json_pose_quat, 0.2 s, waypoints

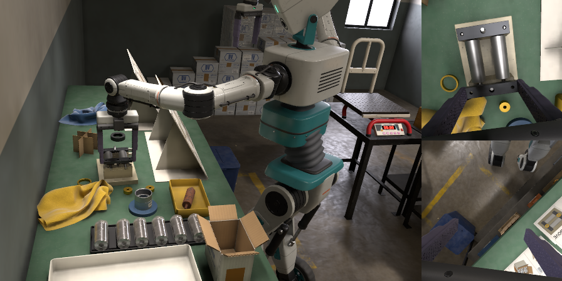R 421 -133 397, 0 0 -100, 0 100 0, 128. L 350 607 93, 0 0 -100, -51 -86 0, 96. Base. Camera -660 1343 769, 58 -70 -43, -74 -67 9
{"right": {"position": [0.421, -0.133, 0.397], "rotation": [0.000, -0.001, -1.000, 0.000], "gripper": 0.128}, "left": {"position": [0.350, 0.607, 0.093], "rotation": [0.001, 0.965, -0.262, 0.000], "gripper": 0.096}, "base": [0.000, 0.000, 0.000]}

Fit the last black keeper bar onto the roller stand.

{"right": {"position": [0.420, -0.133, 0.397]}, "left": {"position": [0.350, 0.607, 0.083], "rotation": [0.001, 0.965, -0.262, 0.001], "gripper": 0.086}}
